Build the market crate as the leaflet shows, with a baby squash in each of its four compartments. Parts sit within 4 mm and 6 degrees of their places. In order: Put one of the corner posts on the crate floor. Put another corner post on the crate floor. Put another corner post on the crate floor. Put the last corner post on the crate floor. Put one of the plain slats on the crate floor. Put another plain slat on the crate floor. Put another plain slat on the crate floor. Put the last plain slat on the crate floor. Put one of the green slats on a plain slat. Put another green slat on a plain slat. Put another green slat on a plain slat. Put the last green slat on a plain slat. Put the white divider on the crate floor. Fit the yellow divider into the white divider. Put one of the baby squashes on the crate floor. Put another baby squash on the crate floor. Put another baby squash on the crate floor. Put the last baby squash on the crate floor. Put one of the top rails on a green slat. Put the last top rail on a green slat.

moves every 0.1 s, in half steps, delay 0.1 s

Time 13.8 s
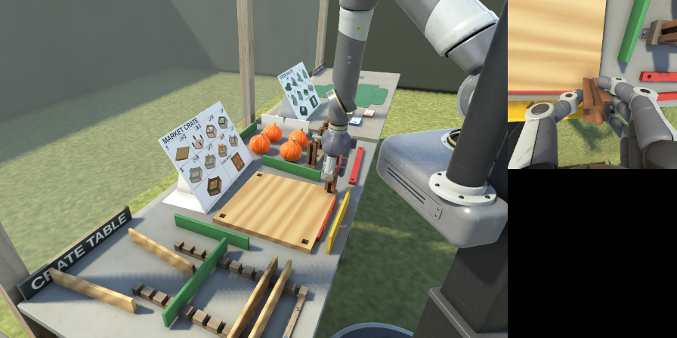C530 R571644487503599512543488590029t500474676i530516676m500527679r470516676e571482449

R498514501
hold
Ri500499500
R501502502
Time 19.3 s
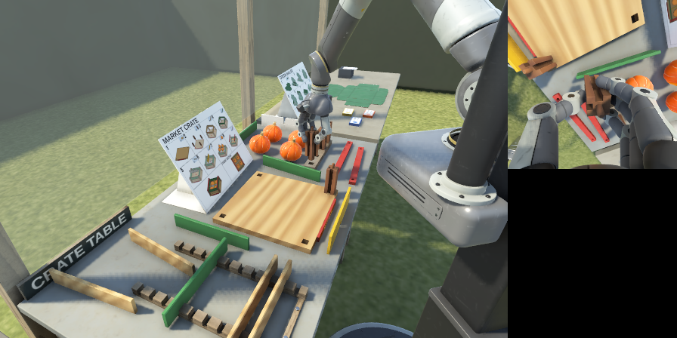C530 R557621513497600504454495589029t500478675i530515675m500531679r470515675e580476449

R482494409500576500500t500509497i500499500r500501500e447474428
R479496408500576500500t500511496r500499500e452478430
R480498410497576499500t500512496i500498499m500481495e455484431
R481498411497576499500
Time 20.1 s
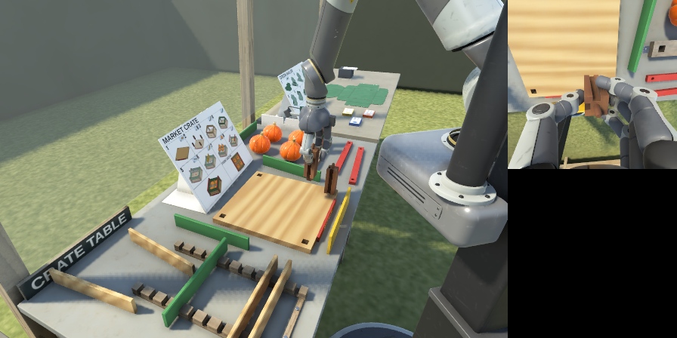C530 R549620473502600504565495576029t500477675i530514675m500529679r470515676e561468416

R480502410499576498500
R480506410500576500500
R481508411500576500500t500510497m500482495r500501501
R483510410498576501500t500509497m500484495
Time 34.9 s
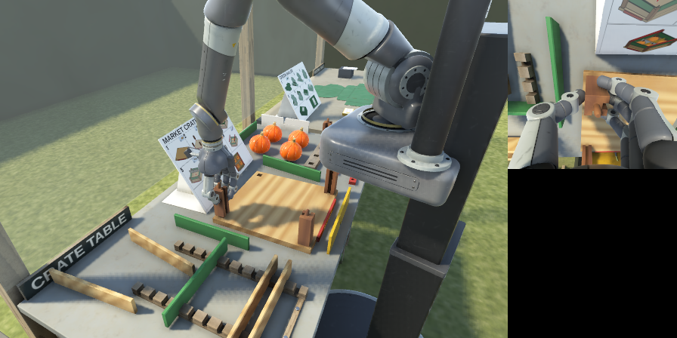C530 R473642453502600505542495591029t500477675i530516676m500529679r470517676e506487416

R502508499
hold
R500500500
hold
hold
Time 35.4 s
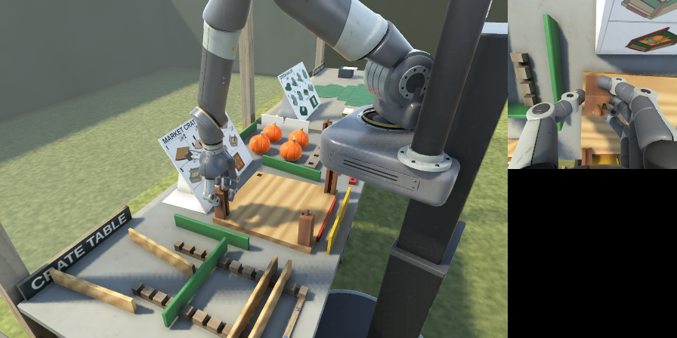C530 R473643453502600505542495591029t500477675i530516676m500529679r470517676e505487417

Rt500505499m500491498
R500494500t500500501m500499500
R500478500t500498500i500502500m500501500r500502500
R501460502t500497499i500503500m500503499r500503500
R503442501t500497499i500505500m500504499r500505500
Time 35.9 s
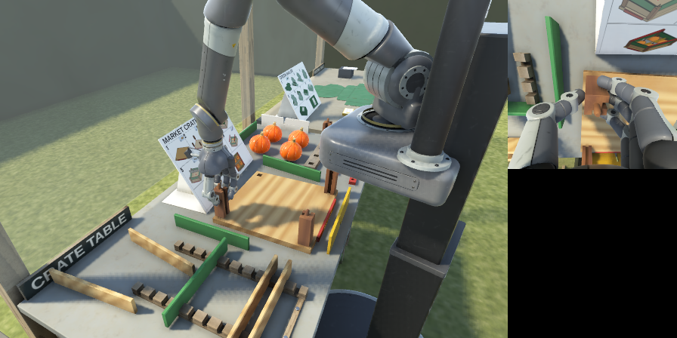C530 R473639453502600505542495591033t500474676i530517676m500531679r470518676e508484416

R505428506t500492499i500511501m500507499r500510501
R524422531500496500500t500483500i500520502m500514500r500519502
R549426558500490500500t500482500i500521502m500513500r500521502
R569444582500482500500i500516501m500507499
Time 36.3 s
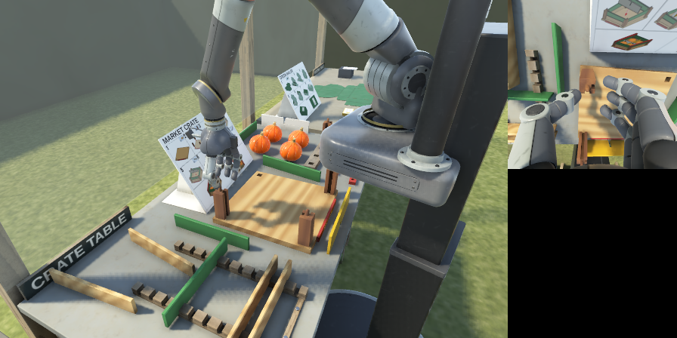C530 R479622460501600505539495592057t500462676i530534677m500542679r470534678e519472417

R580466594499476498500m500502499r500509500
R583482600499470498500i500504500m500499500r500504500
R583488602499466498500
R584492599502464499500
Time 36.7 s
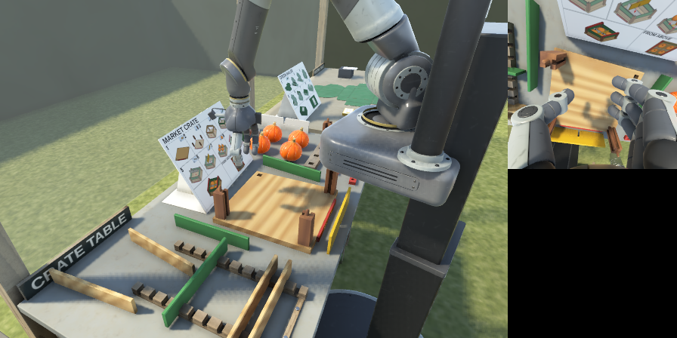C530 R497617482500600505517495598066t500455675i530543678m500544678r470543678e528464435

R583498595502464499500
R579500593500466500500
R577500594500468500500
R577498594500468500500
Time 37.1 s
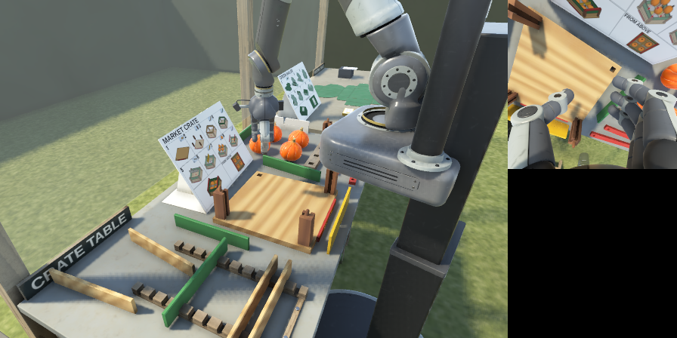C530 R514617503499600505490495599066t500455675i530543678m500544678r470543678e537463454

R578500591500468500500
R580500594502466499500
R583500600502466499500
R583500602500466500500
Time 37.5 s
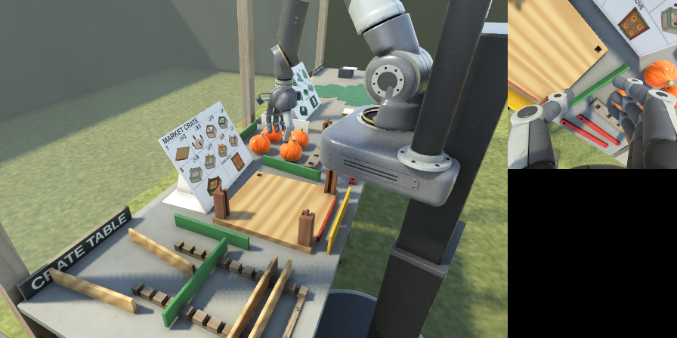C530 R532616525498600505465495594066t500455675i530543678m500544678r470543678e548464470

R585500601500464500500
R585500601502464499500
R585500601502464499500
R584500599500464500500e551530558
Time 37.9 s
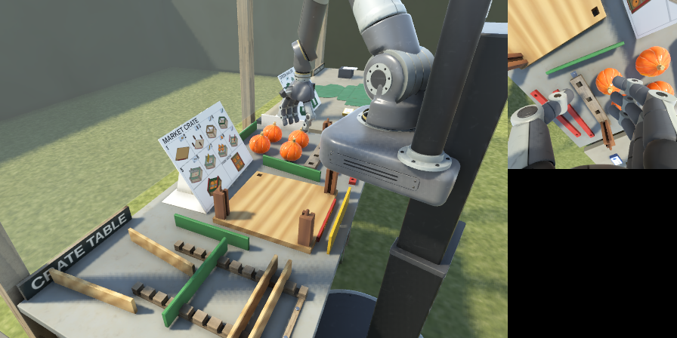C530 R550617547497600503440495580066t500454675i530543678m500543678r470543678e560469485

R585500601500464500500
R583500600502464499500
R581502596503466501500
R579506593503468501500
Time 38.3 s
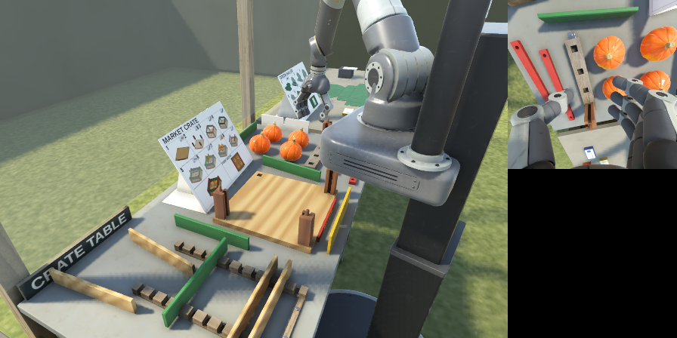C530 R569617570496600502421495561066t500454675i530543678m500543678r470543678e572478498

R576508592502472499500
R572514587502478499500
R568520580502486499500
R553530563501492502500
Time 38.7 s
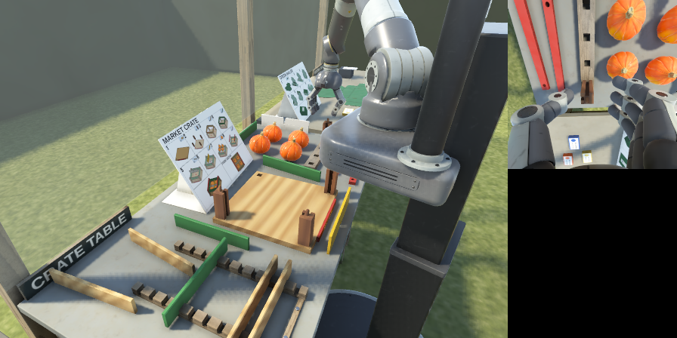C530 R585620589496600501411496546066t500454675i530543678m500543678r470543678e583492509

R530540539
R512536516
R502518504504500498500
R500504500
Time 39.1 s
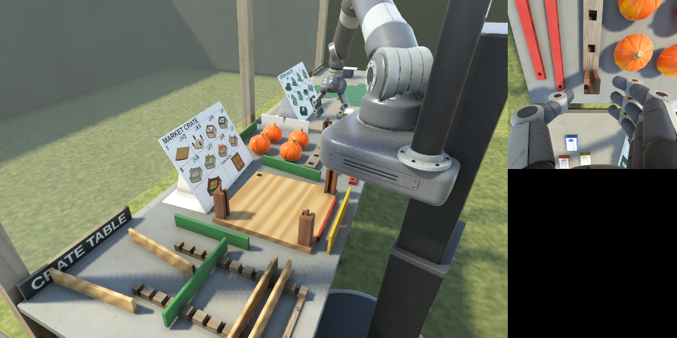C530 R589627595495600502411495545066t500454675i530543678m500543678r470543678e586500513

hold
hold
hold
R499500498
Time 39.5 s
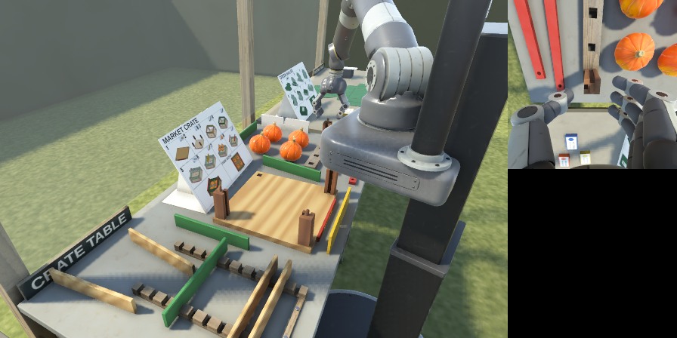C530 R589627595496600502411495545066t500454675i530543678m500543678r470543678e586500513

hold
R499502498t500504500i500496500m500496500r500496500
R497512499t500512500i500488500m500488500r500488500
R496528497m500488500
